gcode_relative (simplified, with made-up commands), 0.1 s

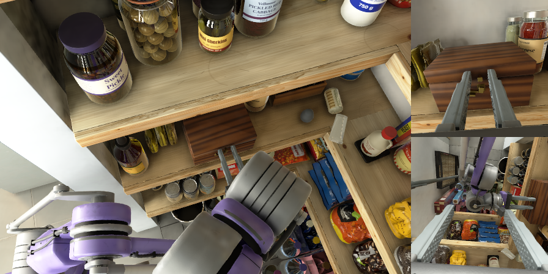R 406 77 357, 0 0 -100, 0 100 0, 80. L 470 300 86, 0 99 -11, 100 0 0, 26. Camera 316 17 952, 12 37 -92, 95 -30 0

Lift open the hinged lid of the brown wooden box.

T1 G91 G1 X0.0 Y-0.1 Z0.0
T2 G91 G1 X0.0 Y-0.1 Z0.0 A0.0 B0.0 C0.0 S0.0
